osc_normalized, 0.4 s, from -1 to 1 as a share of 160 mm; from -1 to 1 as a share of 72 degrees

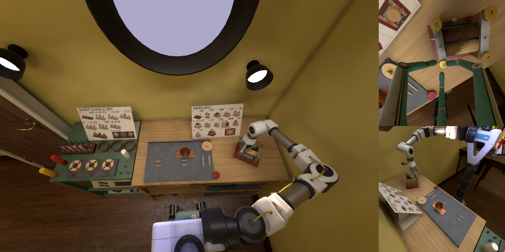R 479 -440 139, -1 0 -100, -95 -32 1, 30, tips 0 -22 199, 16 9 196, -21 12 200. Base. Camera 40 -7 1189, 54 -4 -84, -8 -100 0

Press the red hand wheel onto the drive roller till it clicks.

[0.004, -0.012, 0.117, 0.000, 0.000, 0.000, 0.54, 0.000, 0.000, 0.000, -0.190, -0.055, -0.015, 0.000, 0.000, 0.000, -0.002, -0.006, 0.000]
